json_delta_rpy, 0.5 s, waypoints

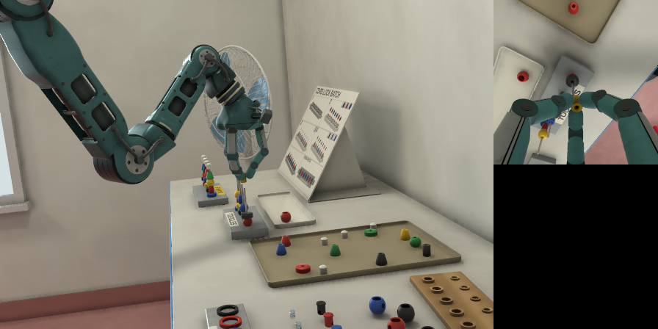R 467 173 919, -3 -4 -100, -99 14 3, 9, tips 0 -11 152, 12 7 152, -12 7 152. Base. Camera 182 -1030 1163, 23 96 -18, 96 -25 -9

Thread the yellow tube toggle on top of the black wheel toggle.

{"arm": {"position": {"x": 1.5, "y": 4.1, "z": -4.9}, "rotation": {"roll": 0.0, "pitch": -0.5, "yaw": 0.9}, "grip": 0.00, "thumb": {"thumb_x": 0.0, "thumb_y": 7.0, "thumb_z": -3.3}, "index": {"index_x": -9.8, "index_y": -5.6, "index_z": -5.2}, "middle": {"middle_x": 9.8, "middle_y": -5.6, "middle_z": -5.1}}, "base": {"forward": -0.1, "left": 0.0, "turn_left": 0.0}}
